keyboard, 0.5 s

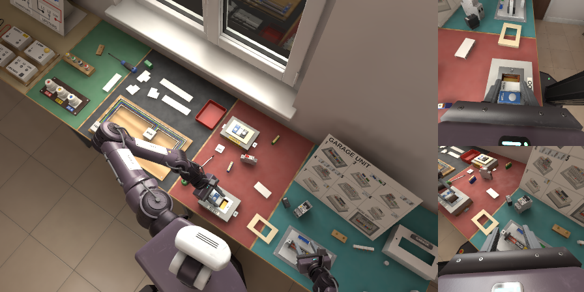R 335 1344 142, -9 71 70, 99 0 12, 50. L 7 1447 344, 56 73 -39, -56 -1 -83, 43. Base. Camera 1508, 0 92 38, 100 -1 0

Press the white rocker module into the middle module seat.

L> f5 s1 x10
